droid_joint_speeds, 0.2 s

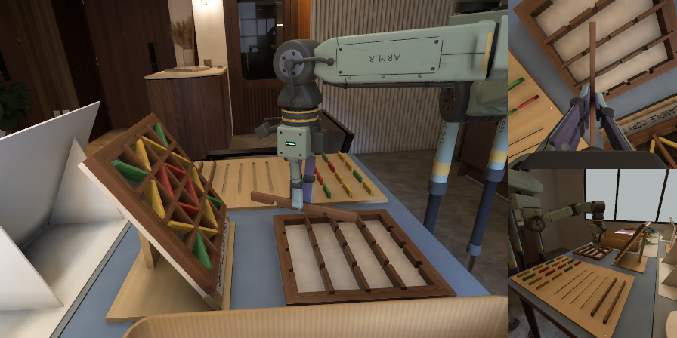R joints -61 107 85 111 73 88 -2, 677 28 79, 0 0 -100, 75 67 0, 7. Torso joints 589. Base. Camera 915 489 354, -28 -88 -38, -94 33 -5

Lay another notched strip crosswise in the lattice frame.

[-0.54, -0.01, -0.02, 0.05, -0.01, -0.03, -0.15, 1.00, 0.000, 0.000, 0.000, 0.00]
